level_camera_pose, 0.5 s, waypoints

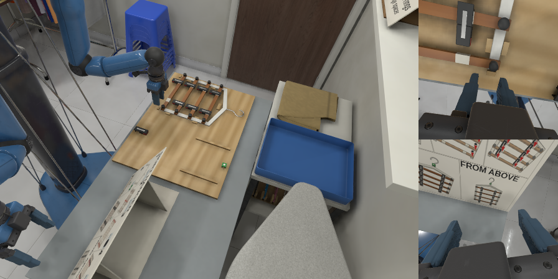R -372 744 220, 47 88 -13, 6 -18 -98, 94. L -154 854 885, 1 100 1, -34 1 -94, 32. Base. Camera 920, 7 78 62, 100 -8 0
R407686305547588487506482402094 L462713471501600501466501406032 B500500500

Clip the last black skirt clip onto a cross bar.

L444714435500600500466500406032
